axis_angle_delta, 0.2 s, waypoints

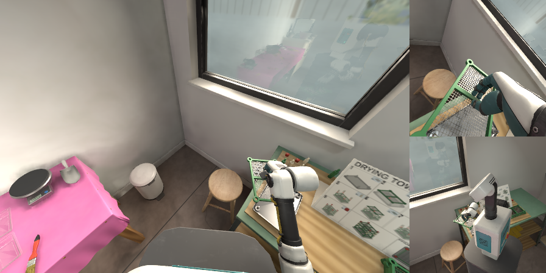R 398 -266 170, 0 1 -100, 100 -2 0, 6, tips 15 37 125, 24 58 125, 7 58 125, -10 42 57, -22 42 52. Base. Head 4 46. Camera 71 3 762, 69 5 -72, 7 -100 0

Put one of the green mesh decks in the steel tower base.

position: -1.4 -2.2 -1.9; rotation: -0.04 0.00 -1.00 9.5; gripper: 0.0; thumb: 0.0 0.7 -0.2; index: -0.1 -0.4 -0.1; middle: 0.0 -0.4 -0.1; ring: 0.0 -0.1 0.0; little: 0.0 0.0 0.0
base: 0.0 0.0 0.0
